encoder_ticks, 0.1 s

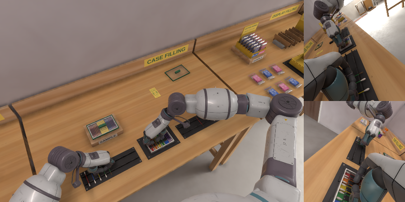R joints 125 62 -96 116 109 -54 -36, 627 -163 16, -2 0 -100, 12 99 0, 0, tips 24 45 133, 27 72 135, 9 54 92. L joints 101 55 -66 116 98 -67 -32, 628 116 14, -1 0 -100, -5 100 0, 0, tips 24 -50 133, 28 -66 135, 9 -55 82. Torso joints 283. Base. Camera 200 160 1025, 51 -35 -79, -53 -85 3
3475,2753,957,3371,3287,1437,1634,0,24,45,133,27,72,135,9,54,92,3200,2669,1295,3364,3167,1283,1680,0,24,-50,133,28,-66,135,9,-55,82,283,0,0,2048

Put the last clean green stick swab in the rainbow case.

3479,2767,969,3370,3302,1419,1621,0,24,45,133,27,72,135,9,54,92,3211,2654,1297,3365,3164,1274,1700,0,25,-54,131,28,-63,133,8,-54,81,283,0,0,2048
